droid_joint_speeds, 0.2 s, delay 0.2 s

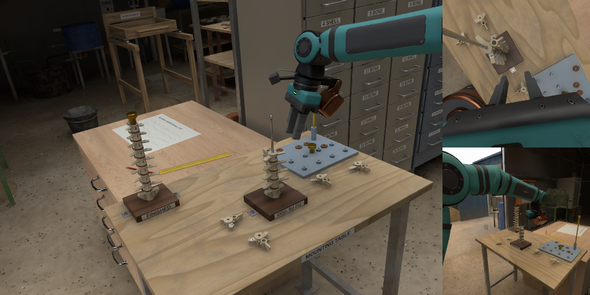R joints 10 15 87 16 71 112, 835 -75 179, 17 23 -96, 81 -59 0, 35. Camera 338 740 605, 62 -66 -43, -76 -65 -10

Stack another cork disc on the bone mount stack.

[0.30, 0.15, 0.00, 0.17, -0.10, -0.36, 0.68]
